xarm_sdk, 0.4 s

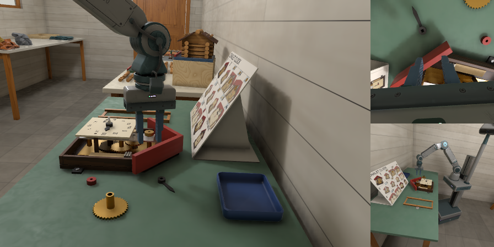R 607 -96 923, 0 1 -100, -100 8 0, 32. Base. Camera 414 -680 1186, 41 84 -35, 91 -42 5
arm.set_servo_cartesian([606.9, -95.8, 923.4, -179.8, 0.4, -94.8])
arm.set_gripper_position(251)
base.move(0.0, 0.0, 0.0)

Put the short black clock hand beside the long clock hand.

arm.set_servo_cartesian([564.7, 10.8, 961.1, -180.0, 0.4, -98.8])
